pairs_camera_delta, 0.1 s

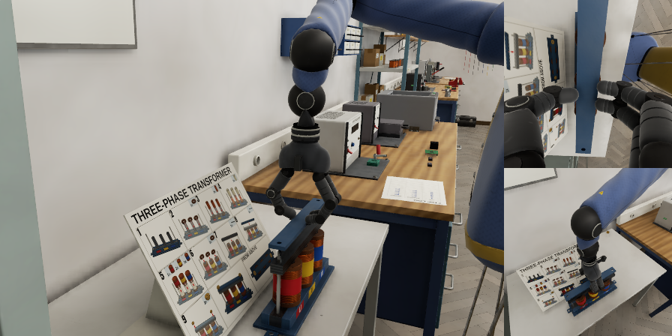R 110 113 993, -1 97 25, 91 11 -39, 26, tips 0 -26 159, 15 22 160, -15 22 160. Base. Camera 551, 1 -97 -26

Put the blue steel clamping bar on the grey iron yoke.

position x=+1 y=+3 z=+1 grip=-15 thumb thumb_x=+0 thumb_y=+18 thumb_z=-12 index index_x=+0 index_y=-14 index_z=-7 middle middle_x=+0 middle_y=-14 middle_z=-7 | base forward=+0 left=+0 turn_left=+0.0
